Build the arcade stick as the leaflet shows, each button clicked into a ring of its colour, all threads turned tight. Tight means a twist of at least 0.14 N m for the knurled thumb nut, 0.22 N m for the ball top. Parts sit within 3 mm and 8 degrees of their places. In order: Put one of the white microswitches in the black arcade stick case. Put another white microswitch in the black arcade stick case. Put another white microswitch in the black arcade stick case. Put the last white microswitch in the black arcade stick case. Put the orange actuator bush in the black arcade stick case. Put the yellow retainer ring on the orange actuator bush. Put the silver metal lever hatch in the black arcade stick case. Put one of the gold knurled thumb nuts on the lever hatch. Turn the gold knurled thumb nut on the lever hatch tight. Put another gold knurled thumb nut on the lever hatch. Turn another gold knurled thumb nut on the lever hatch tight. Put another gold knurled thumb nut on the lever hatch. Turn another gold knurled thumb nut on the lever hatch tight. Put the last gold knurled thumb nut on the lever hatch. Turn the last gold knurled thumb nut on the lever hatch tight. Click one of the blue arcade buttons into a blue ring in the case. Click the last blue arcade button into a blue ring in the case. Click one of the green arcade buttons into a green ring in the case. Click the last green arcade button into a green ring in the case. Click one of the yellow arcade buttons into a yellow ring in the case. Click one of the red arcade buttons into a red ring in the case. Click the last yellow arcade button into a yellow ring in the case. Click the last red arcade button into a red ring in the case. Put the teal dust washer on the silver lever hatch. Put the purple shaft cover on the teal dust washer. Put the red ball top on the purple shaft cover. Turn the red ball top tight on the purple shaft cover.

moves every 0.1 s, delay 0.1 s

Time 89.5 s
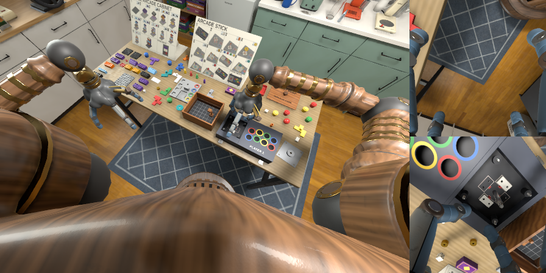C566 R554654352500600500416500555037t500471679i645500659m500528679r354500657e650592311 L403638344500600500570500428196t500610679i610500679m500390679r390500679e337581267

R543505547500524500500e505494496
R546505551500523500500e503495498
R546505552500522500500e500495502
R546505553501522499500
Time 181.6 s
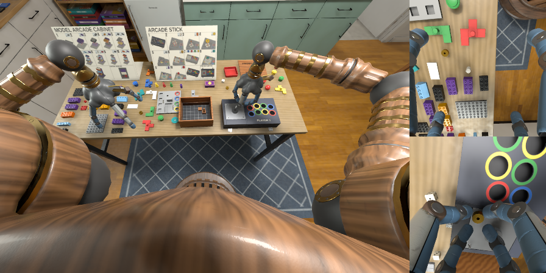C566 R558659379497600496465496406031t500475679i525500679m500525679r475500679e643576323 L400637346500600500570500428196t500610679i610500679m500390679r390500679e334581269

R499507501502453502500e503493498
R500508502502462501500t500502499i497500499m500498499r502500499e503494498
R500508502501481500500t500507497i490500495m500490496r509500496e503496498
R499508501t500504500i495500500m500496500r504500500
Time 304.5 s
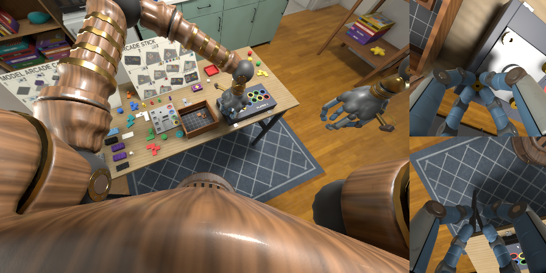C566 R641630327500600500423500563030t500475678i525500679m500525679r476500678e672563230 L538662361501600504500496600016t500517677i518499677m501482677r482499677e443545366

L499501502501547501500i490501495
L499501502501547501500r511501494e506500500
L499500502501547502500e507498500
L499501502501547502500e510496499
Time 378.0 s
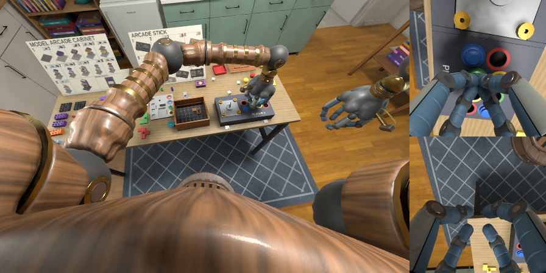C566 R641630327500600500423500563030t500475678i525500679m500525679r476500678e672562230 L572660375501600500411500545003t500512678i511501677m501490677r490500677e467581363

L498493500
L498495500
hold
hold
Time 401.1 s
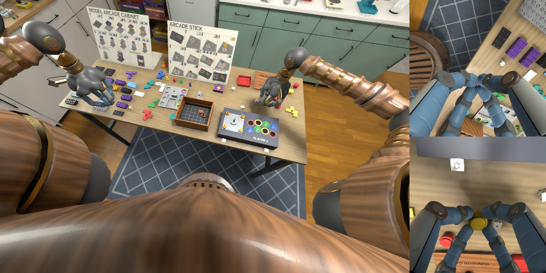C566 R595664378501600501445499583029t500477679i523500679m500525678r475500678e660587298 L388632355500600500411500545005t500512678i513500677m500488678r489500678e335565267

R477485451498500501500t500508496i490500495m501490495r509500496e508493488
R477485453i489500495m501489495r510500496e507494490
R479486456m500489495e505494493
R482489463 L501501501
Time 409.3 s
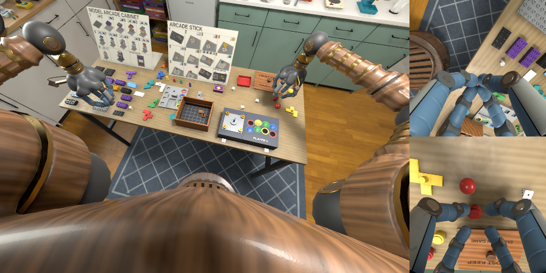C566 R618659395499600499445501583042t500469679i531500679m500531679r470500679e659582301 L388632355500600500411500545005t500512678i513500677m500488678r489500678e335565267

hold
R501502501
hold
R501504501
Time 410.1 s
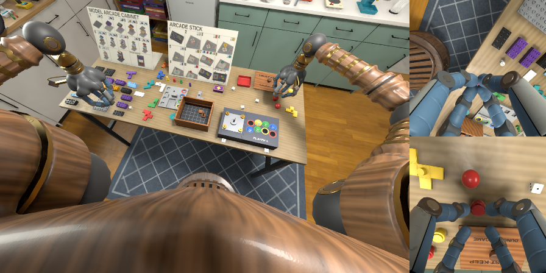C566 R619664397500600500445500583042t500469679i531500679m500531679r470500679e658584302 L388632355500600500411500545005t500512678i513500677m500488678r489500678e335565267

R501521500
R501518501
R501512502
hold
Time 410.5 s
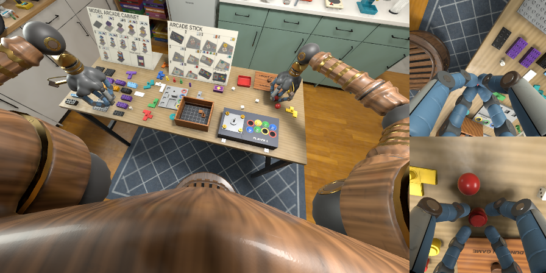C566 R618672397500600501445500583042t500469679i531500679m500531679r470500679e658588301 L388632355500600500411500545005t500512678i513500677m500488678r489500678e335565267

hold
Rt500502500i497500500m500497500r502500500
Rt500504500i495500500m500495500r505500500
Rt500504500
Rt500504500i495500500m500495500r505500500
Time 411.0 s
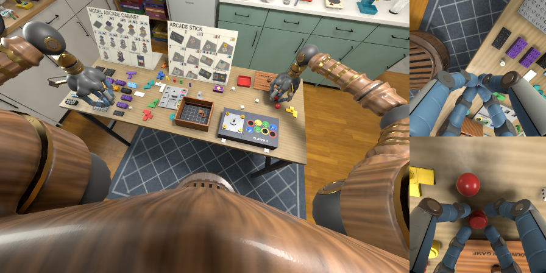C566 R619672397500600501445499583038t500471679i529500679m500529679r471500679e658588301 L388632355500600500411500545005t500512678i513500677m500488678r489500678e335565267

Rt500504500i495500500m500495500r505500500
Rt500504500
Rt500502499i496500498m500496498r504500498
Rt500504497i491500495m500492495r508500495
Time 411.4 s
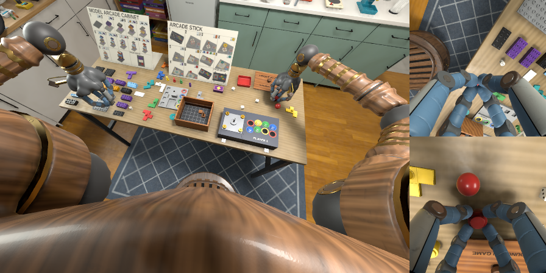C566 R619672397500600501445499583030t500475679i525500680m500525680r475500680e658588301 L388632355500600500411500545005t500512678i513500677m500488678r489500678e335565267

Rt500507496i488500493m500489493r512500493
Ri489500494r511500494
Rm500491496
hold
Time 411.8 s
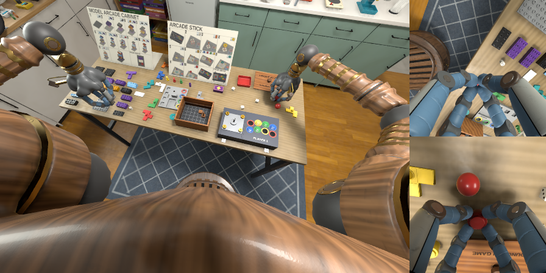C566 R619672397500600501445499583028t500475678i524500678m500523678r476500678e658588301 L388632355500600500411500545005t500512678i513500677m500488678r489500678e335565267

hold
R500491498
R499481494
R496480486e509486492
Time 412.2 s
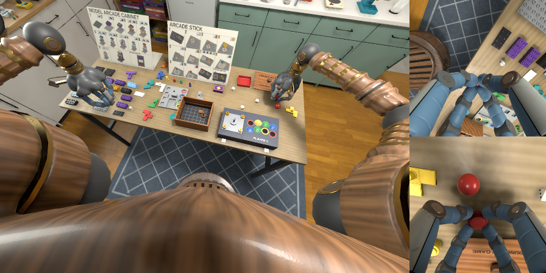C566 R618669396500600501445499583028t500475678i524500678m500523678r476500678e658588301 L388632355500600500411500545005t500512678i513500677m500488678r489500678e335565267

R493486475e511487488
R489490464e514492479
R486492455e515495474
R483493446e516496469
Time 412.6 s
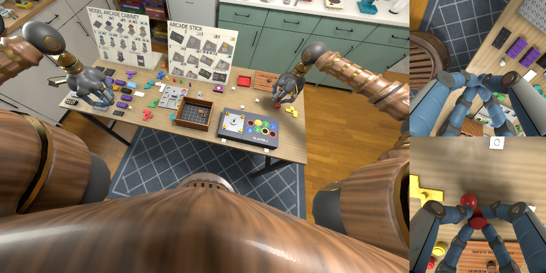C566 R613662381501600501445499583028t500475678i524500678m500523678r476500678e665583290 L388632355500600500411500545005t500512678i513500677m500488678r489500678e335565267

R481492440e515496467
R480491438498500501500e514495467
R480491438e512496468
R481492440e510497470
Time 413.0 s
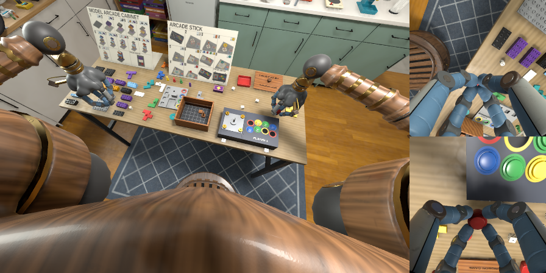C566 R604657354500600501445499583028t500475678i524500678m500523678r476500678e672582274 L387632355500600500411500545005t500512678i513500677m500488678r489500678e335565267

R482492443e508496473
R484494451e506495479
R488497461e503496486
R493505475e501502492
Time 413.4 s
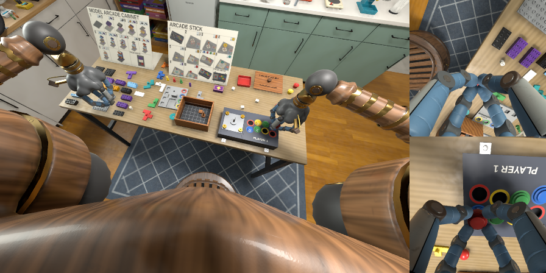C566 R597653334500600501445499583028t500475678i524500678m500523678r476500678e675582264 L387632355500600500411500545005t500512678i513500677m500488678r489500678e335565267

R496512487
R499511495
hold
R501502501499500500500
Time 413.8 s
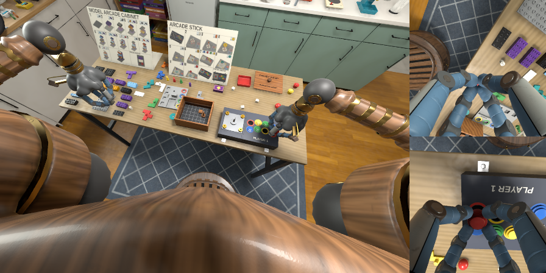C566 R596656329500600500445500583028t500475678i524500678m500523678r476500678e675584260 L387632355500600500411500545005t500512678i513500677m500488678r489500678e335565267

hold
R501503501
R501507501
R501511501
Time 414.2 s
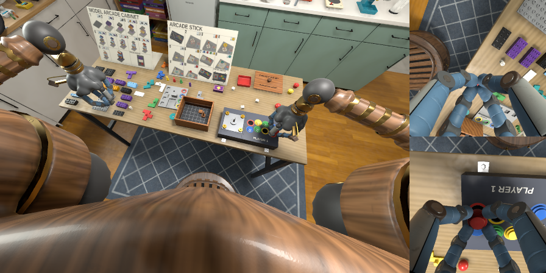C566 R596656329500600500445500583028t500475678i524500678m500523678r476500678e675584261 L388632355500600500411500545005t500512678i513500677m500488678r489500678e335565267

R501514501
R501514501
R501510501
hold
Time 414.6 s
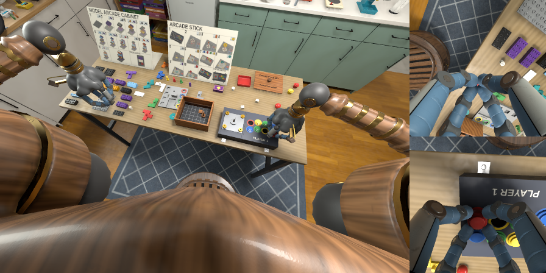C566 R596661329500600499445501583028t500475678i524500678m500523678r476500678e674587260 L387632355500600500411500545005t500512678i513500677m500488678r489500678e335565267

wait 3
Rt500505497i492499496m500493496r507500496
Rt500502499i497500499m500498499r503500499
R501501501t500499500i501500500m500501500r499500500
Rt500499500i501500500m500501500r499500500
Rt500498500i502500500m500502500r498500500
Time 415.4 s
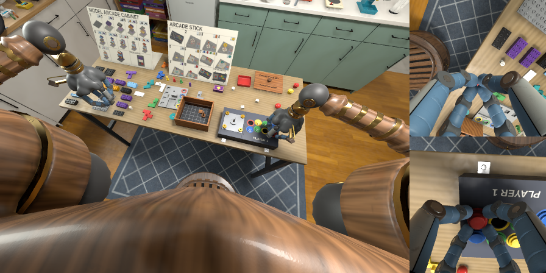C566 R596661329500600500445500583031t500474678i525500679m500525678r474500678e674587260 L388632355500600500411500545005t500512678i513500677m500488678r489500678e335565267

Rt500498500i502500500m500502500r498500500
Rt500497500i503500500m500503500r497500500
Ri504500500m500504500r497500500
Rt500498500r497500500
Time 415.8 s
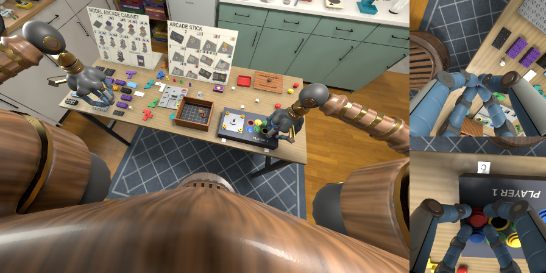C566 R596661329500600500445500583037t500471678i528500679m500528678r472500678e674587260 L388632355500600500411500545005t500512678i513500677m500488678r489500678e335565267

Rm500503500
hold
Rt500499500i501500500
hold
R501501501
R501500501
R501497501
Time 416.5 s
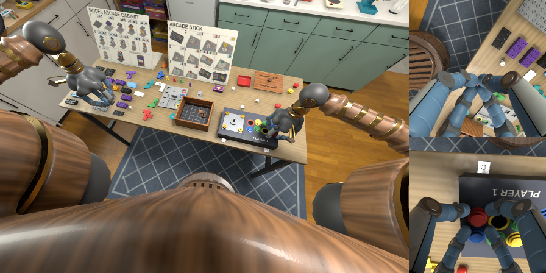C566 R596661329500600500445500583042t500469678i531500679m500530678r470500678e674586260 L388632355500600500411500545005t500512678i513500677m500488678r489500678e335565267

R501493500t500502500i497500500m500498500r502500500
R502491500t500507500i492500500m500493500r507500500
R502493501t500511500i488500500m500489500r511500500
R501497502t500511500i488500500m500489500r511500500
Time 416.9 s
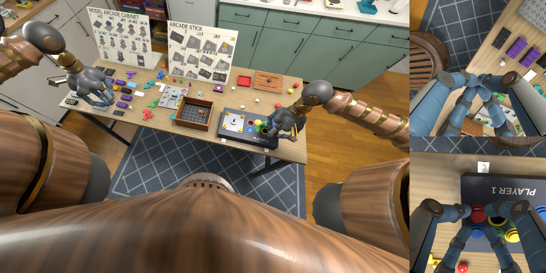C566 R596657329500600500445500583030t500476679i525500679m500525679r475500679e675584260 L388632355500600500411500545005t500512678i513500677m500488678r489500678e335565267

R501500501t500511500i488500500m500488500r512500500
Rt500501500i496500499m500497499r503500499
Rt500504498i492500496m500492496r508500496
Rt500503500i497500499m500496500r504500500
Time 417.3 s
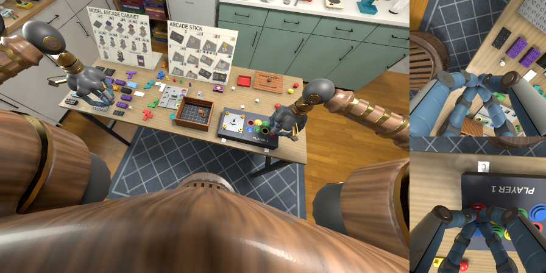C566 R596656329500600500445500583013t500483678i515500678m500516678r484500678e675584260 L388632355500600500411500545005t500512678i513500677m500488678r489500678e335565267

Rt500502500i497500499m500498500r503500500
Rt500503499i494500498m500496498r505500498
Rt500502501i500500501m500499501r501500501
Rt500502499i498500499m500497499r503500499
R501506501t500500501i502500501m500501501r498500501
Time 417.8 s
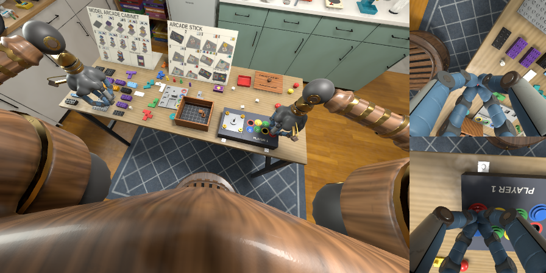C566 R596656329500600500445500583008t500486679i512500678m500513678r488500678e675584260 L388632355500600500411500545005t500512678i513500677m500488678r489500678e335565267

R501511501t500503498i495500498m500496498r504500498
R501513501t500501501i500500501m500499501r500500501
R502512501t500502499i497500499m500497499r503500499
R502513500t500503498i497501498m500497498r504501498
